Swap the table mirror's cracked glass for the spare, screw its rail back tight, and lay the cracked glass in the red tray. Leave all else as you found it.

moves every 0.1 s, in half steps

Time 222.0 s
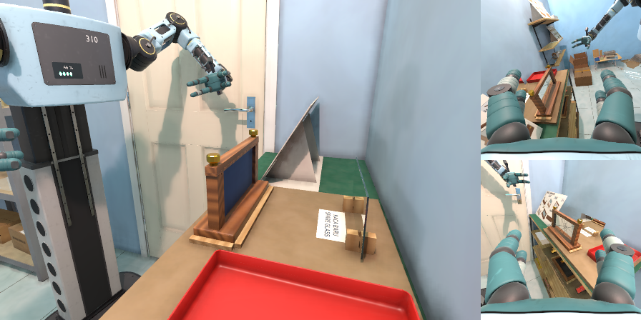C517 R414523335578507563563487423112t519434631i519566631m481566631r481434631e319470326 L471503474486507401405527516112t519566631i519434631m481434631r481566631e427446548

R498498501 L498500501
B502497504
B507491513
B515482525
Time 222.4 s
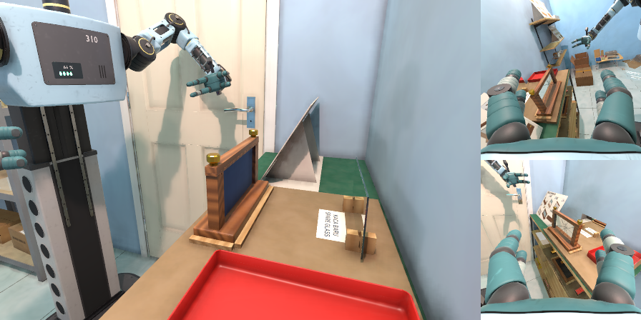C517 R416522335577507564564487424112t519434631i519566631m481566631r481434631e321470324 L471503475487507401405527514112t519566631i519434631m481434631r481566631e426446547

B523472538
B530464550
B536458559
B541453566
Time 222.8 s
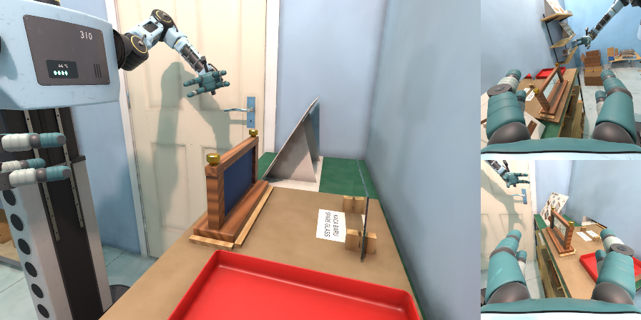C517 R434523325567507574574487434112t519434631i519566631m481566631r481434631e341470302 L470503470501507400404527501112t519566631i519434631m481434631r481566631e416446537

B544450571
B545449573
B545449573
B543451570
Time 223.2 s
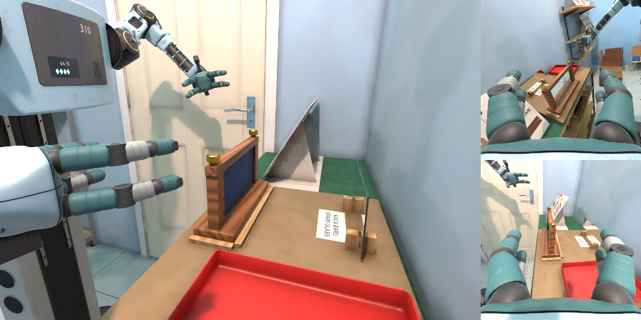C517 R469523314548507587587487453112t519434631i519566631m481566631r481434631e379470273 L470503463524507403406527479112t519566631i519434631m481434631r481566631e403446519

B539455564
B534460556
B528467547
B521475536
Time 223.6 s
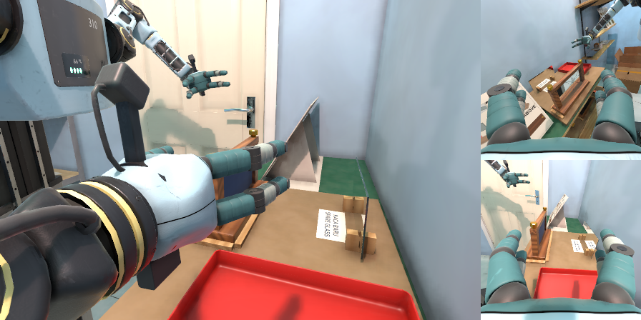C517 R493523311534507594594488467112t519434631i519566631m481566631r481434631e412470256 L471503459539507408410526464112t519566631i519434631m481434631r481566631e395446502

B513484523
B506492510
hold
hold
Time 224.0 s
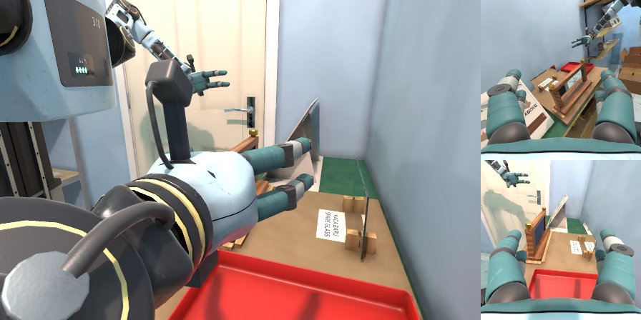C517 R497523312532507595594487470112t519434631i519566631m481566631r481434631e421470253 L470503459541507409411527462112t519566631i519434631m481434631r481566631e394446498

hold
hold
hold
hold
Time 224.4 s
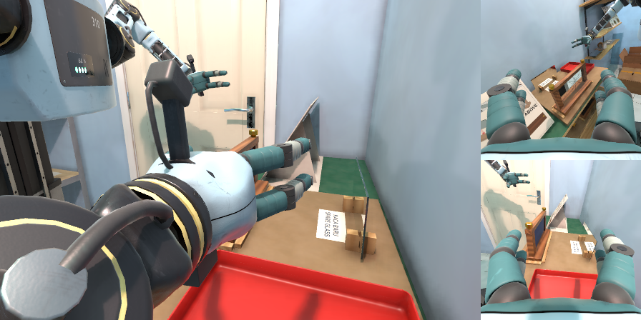C517 R497523312532507595594487469112t519434631i519566631m481566631r481434631e421470253 L471503459541507409411527462112t519566631i519434631m481434631r481566631e394446498

R497500499
L496498501
hold
hold
hold
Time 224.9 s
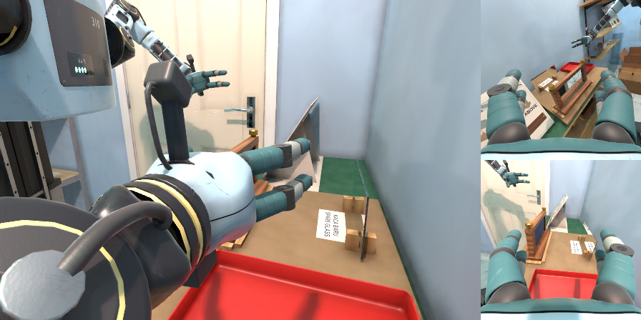C517 R497523312532507595594487469112t519434631i519566631m481566631r481434631e421470253 L470503459541507409411526462112t519566631i519434631m481434631r481566631e394446498

R495498511501490494500t500512500i500488500m500488500r500512500 L504504495506506477500t500488500i500512500m500512500r500488500
R493496522503482486500 L508508490515512451500
R490496531504474481500t500511500i500489500m500489500r500511500 L515512483522520419500t500489500i500511500m500511500r500489500
R491494536504470478500t500510499i500490499m500490499r500510499 L519514478527524399500t500489499i500510499m500510499r500490499
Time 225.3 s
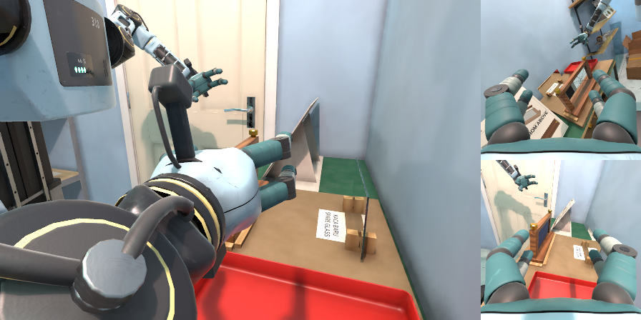C517 R496523315522504597596481479091t519446631i519554632m481554632r481446632e422474252 L472504457536503407421554471092t519554631i519446631m481446631r481554631e395451500

R489494541502464474500t500511500i500490500m500490500r500510500 L521514474530528385500t500489500i500511500m500511500r500489500
R488492547501458470500t500511500i500489500m500489500r500511500 L522512473530530378500t500489500i500511500m500511500r500489500
R486492551502454467500t500511500i500489500m500489500r500511500 L523512470528530374500t500489500i500512500m500512500r500488500
R485492552501452466500t500505500i500490500m500490500r500510500 L525512469524532372500t500495500i500505500m500505500r500495500
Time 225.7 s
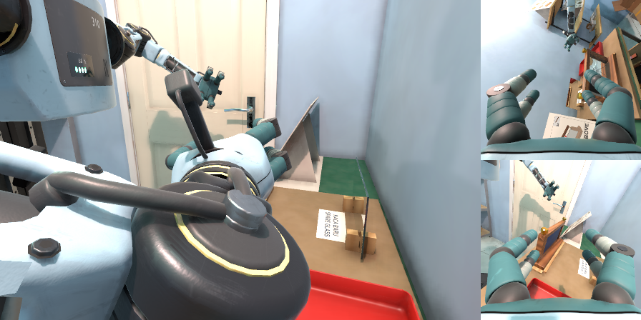C517 R494521322502501600594467498069t519458631i519544631m481544631r481456631e425487254 L475506453521499402465593491069t519542631i519456631m481456631r481544631e400464505

R485492552500450464500t500504500i500496500m500496500r500504500 L525512469521532372500t500495500i500504500m500504500r500496500
R485492552496450462500t500501500i500500499m500500499r500500499 L525510469519532373500t500499500
R486492551493450461500t500507499i500491499m500491499r500509499 L522510468517534372500t500492499i500512499m500512499r500488499
R485492549492452460500t500501500i500499500m500499500r500501500 L522510468512536373500t500499500i500503500m500503500r500497500
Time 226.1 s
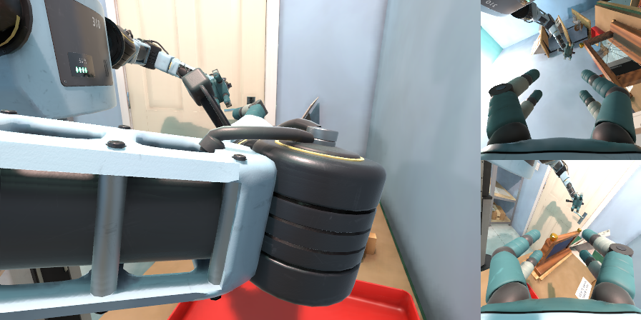C517 R491520332471507596580446528056t519464631i519536631m481536631r481464631e433500258 L479509447499502400545589501055t519535631i519464631m481464631r481536631e409476507

R487494548489452459500t500508499i500488499m500488499r500512499 L522510468510538374500t500492499i500512499m500512499r500488499
R487494545487454460500t500498500i500502500m500502500r500498500 L525510469508540373500t500503500i500498500m500498500r500502500
R489494544484454460500 L523510470504544376500
R488494542483456458500 L523508470503548377500
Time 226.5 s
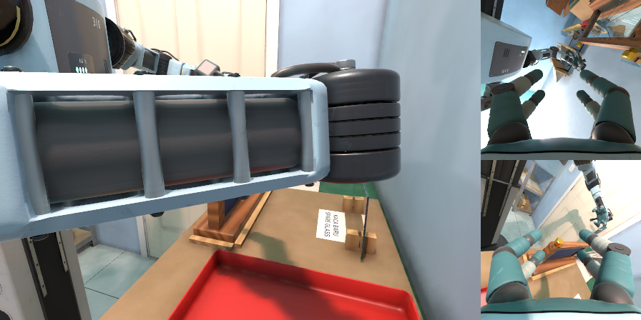C517 R489520338452520586559435548053t519465631i519534631m481534631r481466631e443505265 L483510443482511402588546489053t519535631i519466631m481466631r481534631e419485506

R489494541479458459500 L523508470499552379500i500497500m500497500r500503500e570542479
R489492541476460458500 L523508470499554379500e569532477
R491492540473462458500 L524510471498558380500e570526474
R491492540471464457500 L522510473497562383500
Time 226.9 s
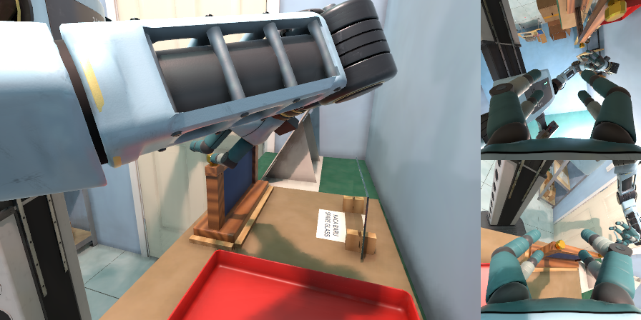C517 R488520345441543569529432567057t519463631i519537631m481537631r481463631e453505271 L486513438466528410589480460057t519537631i519464631m481464631r481536631e430492502

R493494539468468457500 L523508474495568387500
R496492539467472455500 L525508476495574390500
R496492537466474453500e549464532 L526508477496578391500
R496492537466474453500e550442526 L526508477498582395500
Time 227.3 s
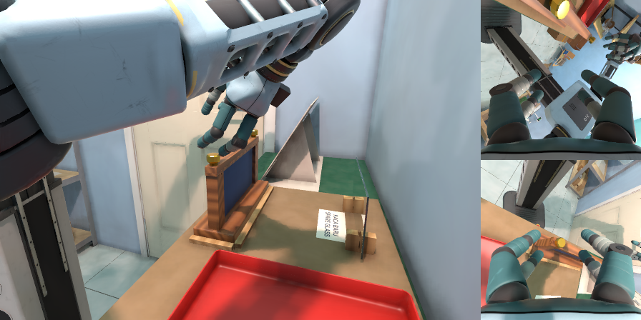C517 R487519351445568547499443582058t519463631i519537631m481537631r481463631e461501277 L491515434457551425538435434057t519537631i519463631m481463631r481537631e441495497

R497492534466478453500e545436523 L527506479499586399500
R498490533466482451500e540438523 L528504481500592405500
R500490532468484449500e536442528 L529502482503596408500e552478469
R500490532469484448500e535444534 L531502481507598411500e546464476
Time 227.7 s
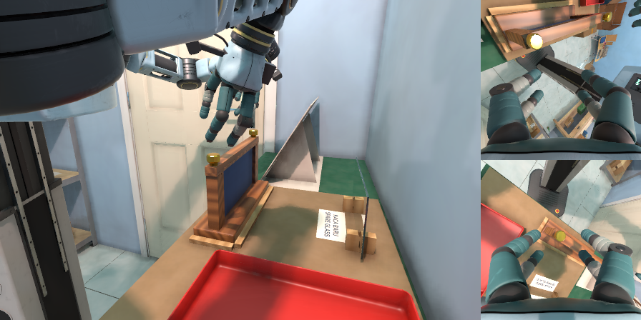C517 R488518357465591523474467591058t519463631i519537631m481537631r481463631e468491280 L496517431461577450455436438058t519537631i519463631m481463631r481537631e450494491

R500498529470486450500e532450532 L532500483511602417500e540450480
R499508527473490453500e526450531 L533500485514606422500e536442482
R500514524475492457500e523458530 L534496486522610429500e537442477
R501518523477492460500 L534498489528612435500e531444478
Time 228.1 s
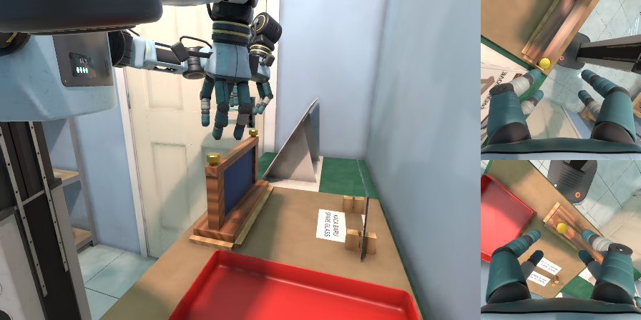C517 R489520361487599507463488592058t519463631i519537631m481537631r481463631e473483286 L502517430474593473410467472058t519537631i519463631m481463631r481537631e456486488

R499522516485494471500 L533510487530608441500
R498526508 L528526488530598448500
R497530502497500492500 L519544489521570464500
R498528501 L509552492512540479500
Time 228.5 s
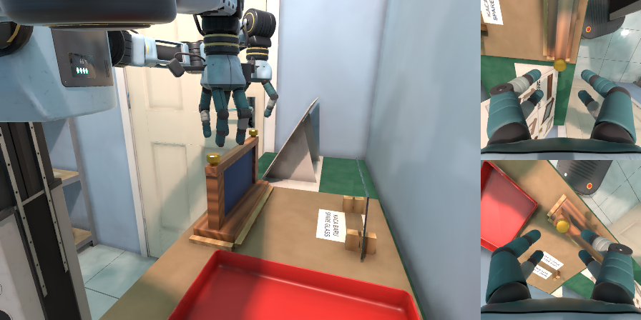C517 R489525363499600500460500592058t519463631i519537631m481537631r481463631e475482289 L508522428498600499404498527058t519537631i519463631m481463631r481537631e459482485

R498520501 L501542497
L497524499502506496500
hold
R496500498
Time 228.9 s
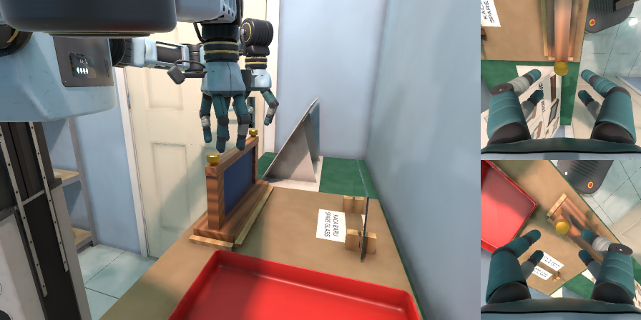C517 R489527363500600500460500592058t519463631i519537631m481537631r481463631e475483289 L508527428500600500405500531058t519537631i519463631m481463631r481537631e459483486

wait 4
L497498499
hold
hold
R496510501500502500500t500512500i500488500m500488500r500512500 L499510498500510500500t500488500i500512500m500512500r500488500
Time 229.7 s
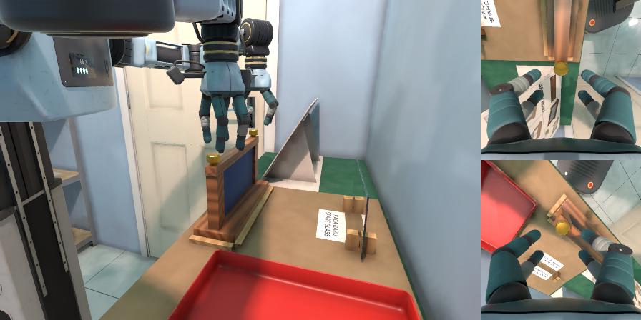C517 R489527363500600500460500592058t519463631i519537631m481537631r481463631e475483288 L508527428500600500405500531058t519537631i519463631m481463631r481537631e459483486

R496522501500506500500 L502520499500520500500
R496530501500510500500t500512500i500488500m500488500r500512500 L502530499498528501500t500488500i500512500m500512500r500488500
R496532501500510500500t500512500i500488500m500488500r500512500 L503532501500530500500t500488500i500512500m500512500r500488500
R497528499499510498500t500505500i500494500m500494500r500506500 L502528499500526500500t500499500i500502500m500502500r500498500
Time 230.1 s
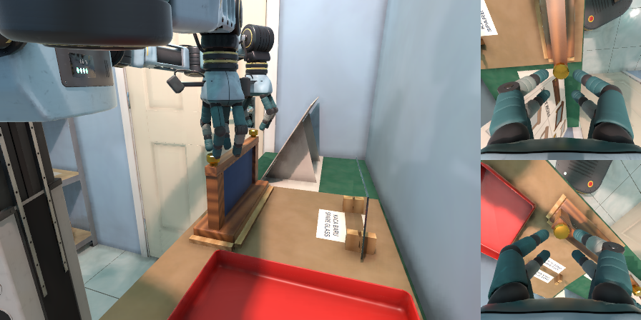C517 R489531363500600500464500593031t519477631i519524631m481524631r481476631e475485288 L509531428500600500410500543031t519523631i519476631m481476631r481524631e459485485

R497522499t500504499i500493498m500493498r500507498 L502522499499522498500t500495499i500509498m500509498r500491498
Rt500504500i500496500m500496500r500504500 L499512498t500495500i500505500m500505500r500495500
R497506499502502499500t500499500i500496500m500496500r500504500 Lt500496500
Ri500502501m500497501r500503501 Lt500501501i500499501m500501501r500499501
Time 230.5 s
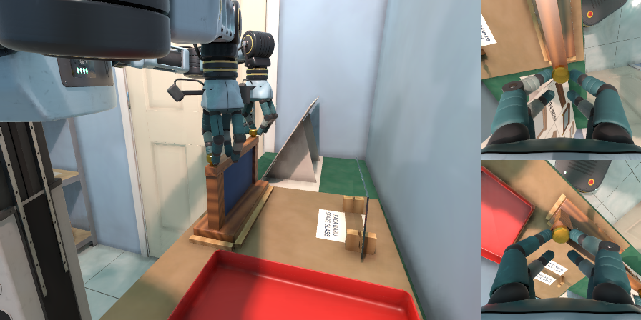C517 R489533363500600499466501594022t519481631i519520631m481518630r481482630e475486289 L509534428500600500414500551022t519519631i519481631m481482630r481518630e458486486

R497502499500498500500t500504499i500495499m500496499r500504499 L497500499500498500500t500497498i500508497m500506498r500494498
R497500499500496500500t500510497i500487495m500489496r500511496 L497502499500496500500t500491496i500517493m500514494r500486494
R498500501500492500500t500516494i500478491m500482491r500518491 L497500499500492500500t500487495i500521491m500518492r500482492
R497498502500486500500t500514495m500484493r500516493 L496498501500486500500
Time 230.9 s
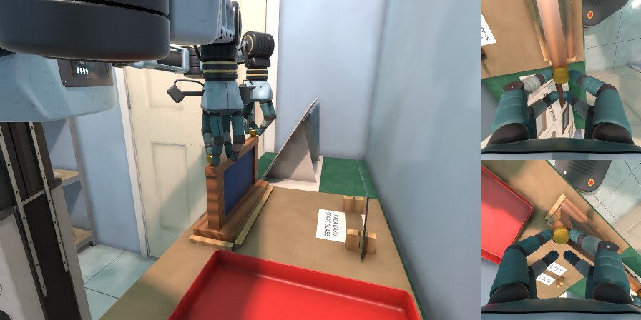C517 R489534363500600500465500594021t519482631i519519631m481512629r481488629e474486288 L509534428500600499414500551020t519518630i519482630m481490628r481510628e458486486

R495498503500474500500t500514495i500479491 L494498502500474500500t500487496i500521492m500509496r500491496
R495498506500454500500 L489498502500454500500
R491498508500430500500 L487498502500430500500
R486498512500400500500 L481498501500400500500
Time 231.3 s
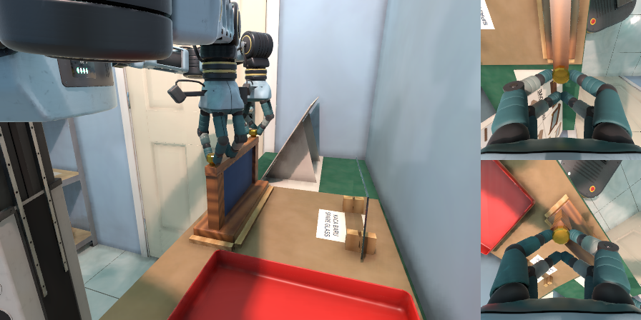C517 R488534364500600500445500583019t519483630i519518631m481506627r481494627e475486289 L508534428500600499404500529020t518518630i519482631m481494627r481506627e458486486

R482498512500376500500 L478498500500376500500
R478498510500362500500 L475498495500362500500
R476498507500356500500 L475498493500356500500
R473498504500354500500e502488499 L477498487500354500500
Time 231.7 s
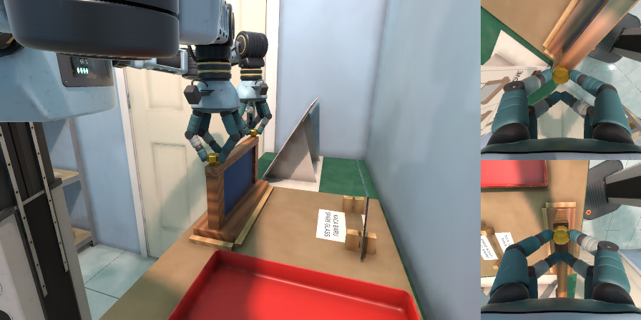C517 R486534366500600500403500524019t519482630i519518630m481506627r481494627e476486290 L505534428500600500409500458020t518518630i519482631m481494627r481506627e456487487

R474498498501354502500 L481498484500352500500
R475498493501354502500 L484500480500352500500
R478498489500354500500 L490500478500354500500
R480498485500354500500 L493498476500354500500
